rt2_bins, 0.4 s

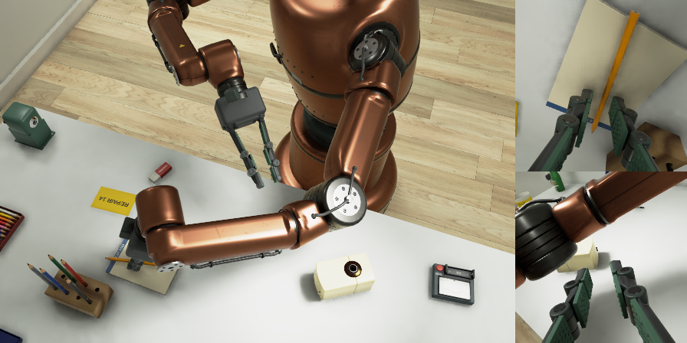R 486 394 167, 1 90 -44, 100 -1 0, 26. L 799 390 33, 33 -21 -92, 54 84 0, 24. Camera 699 876 993, -20 -51 -84, -91 41 -2

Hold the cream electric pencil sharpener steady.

0 128 128 128 128 128 128 207 127 132 148 125 120 130 211
